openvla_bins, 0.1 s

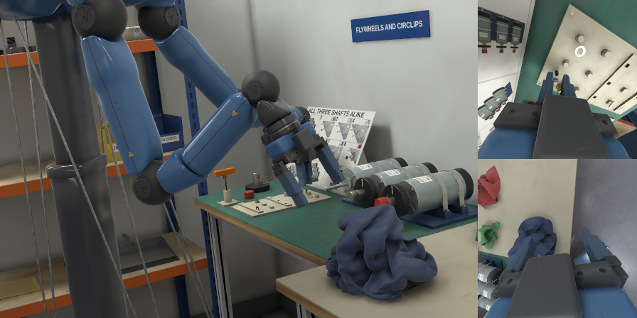R 155 57 1270, 51 86 -1, -73 42 -53, 94. L 230 78 2273, 11 98 18, -76 20 -62, 19. Camera 562, -11 -98 -18

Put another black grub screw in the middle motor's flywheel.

128 128 128 128 128 128 255 129 129 128 128 128 128 51
